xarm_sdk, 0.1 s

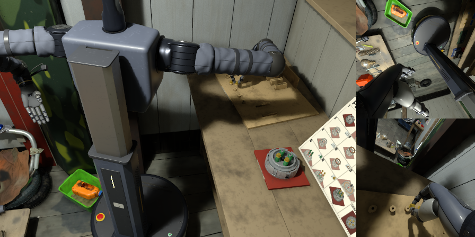R 479 -395 873, 0 0 -100, -5 100 0, 1, tips 15 34 124, 17 57 125, 7 45 63, -10 42 57, -22 41 51. L 11 377 912, -63 -77 -9, -1 -11 99, 96, tips 15 12 123, 21 -106 124, 4 -106 125, -13 -107 122, -28 -104 102. Base. Camera -802 -437 1798, 70 19 -69, 25 -97 -1
right.set_servo_cartesian([478.8, -395.3, 873.0, -179.9, -0.2, -177.0])
right.set_gripper_position(9)
right.move_thumb(15.1, 34.5, 124.1)
right.move_index(16.5, 56.5, 125.4)
right.move_middle(6.6, 44.5, 63.1)
right.move_ring(-9.8, 41.7, 56.8)
right.move_little(-21.6, 41.0, 51.4)
left.set_servo_cartesian([11.5, 376.7, 911.7, 95.1, 3.4, -38.7])
left.set_gripper_position(850)
left.move_thumb(15.1, 12.0, 123.1)
left.move_index(21.1, -105.7, 124.2)
left.move_middle(4.0, -106.2, 125.3)
left.move_ring(-12.5, -106.9, 121.5)
left.move_little(-28.1, -104.4, 102.2)
base.move(0.0, 0.0, 0.0)

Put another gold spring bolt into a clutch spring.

right.set_servo_cartesian([450.2, -412.1, 876.9, -179.9, -0.2, -172.5])
right.set_gripper_position(1)
right.move_thumb(17.1, 45.4, 120.1)
right.move_index(18.0, 46.3, 121.9)
right.move_middle(6.6, 45.2, 62.6)
right.move_ring(-10.6, 42.4, 56.2)
right.move_little(-21.2, 41.0, 51.2)
left.set_servo_cartesian([11.1, 376.5, 911.8, 95.1, 3.4, -38.7])
